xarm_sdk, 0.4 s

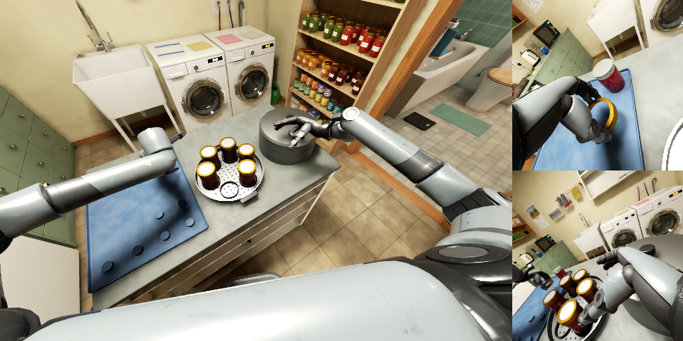R 586 -187 203, -16 89 -42, 98 18 0, 96, tips 17 -13 122, 29 107 123, 6 107 124, -13 40 67. L 600 295 100, 0 0 -100, -63 -78 0, 64, tips 16 -7 124, 27 -87 125, 6 -89 125, -13 -41 58. Camera 122 -11 643, 58 -9 -81, -15 -99 0
right.set_servo_cartesian([585.6, -186.8, 202.7, 179.6, -64.9, 100.6])
right.set_gripper_position(850)
right.move_thumb(17.2, -12.9, 121.8)
right.move_index(29.1, 106.7, 123.2)
right.move_middle(5.6, 106.9, 124.3)
right.move_ring(-13.1, 40.3, 66.8)
left.set_servo_cartesian([599.7, 295.0, 99.8, -179.8, -0.1, -38.8])
left.set_gripper_position(568)
left.move_thumb(16.4, -7.4, 123.9)
left.move_index(27.3, -87.5, 124.9)
left.move_middle(5.6, -88.6, 124.7)
left.move_ring(-13.3, -40.9, 58.0)

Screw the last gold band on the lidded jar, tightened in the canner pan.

right.set_servo_cartesian([586.0, -186.8, 202.4, 179.7, -64.9, 100.5])
right.move_thumb(17.3, -13.0, 121.8)
right.move_index(29.1, 106.7, 123.5)
right.move_middle(5.6, 107.1, 124.3)
right.move_ring(-13.3, 40.2, 66.9)
left.set_servo_cartesian([683.4, 329.6, 140.2, -179.8, 0.1, -11.5])
left.set_gripper_position(438)
left.move_thumb(18.9, -39.5, 118.8)
left.move_index(26.3, -71.3, 123.9)
left.move_middle(5.6, -70.1, 121.7)
left.move_ring(-13.2, -41.3, 57.2)
